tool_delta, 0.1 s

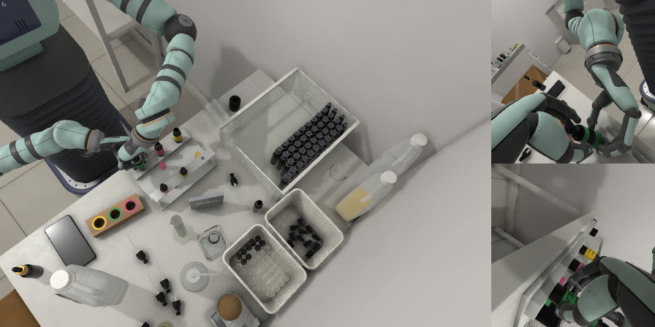R -229 882 359, 66 31 -68, 72 -1 70, 18, tips 13 21 105, 20 53 105, 6 52 105. L -228 838 350, 4 100 6, 80 -6 60, 30, tips 13 -18 104, 20 -60 105, 5 -61 105. Base. Camera 928, 9 92 38, 100 -9 0

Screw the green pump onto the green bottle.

R500500500500500500485t501512497i499494498m500495498 L500500500501500449499t500500500i500500500m500501500 B500500500
